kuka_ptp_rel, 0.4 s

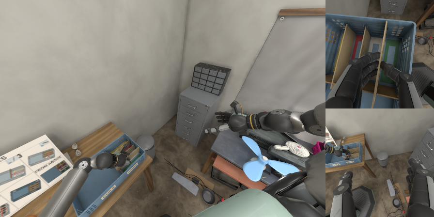R joints -4 146 -63 139 41 12 -173, 401 -395 406, 68 38 -62, 43 -90 -8, 126, tips 0 -75 145, 23 74 147, 0 74 147, -23 74 147. L joints 18 25 -31 95 -56 -48 127, 547 83 79, 37 -34 -86, -80 -58 -12, 0, tips 0 8 143, 23 -6 146, 0 -7 146, -23 -7 146. Torso joints 878. Base. Camera 134 -30 815, 72 -25 -64, -33 -94 0

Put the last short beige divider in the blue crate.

L: PTP_REL {A1 -0.50, A2 0.08, A3 -0.69, A4 -1.19, A5 2.49, A6 0.75, A7 -2.17}
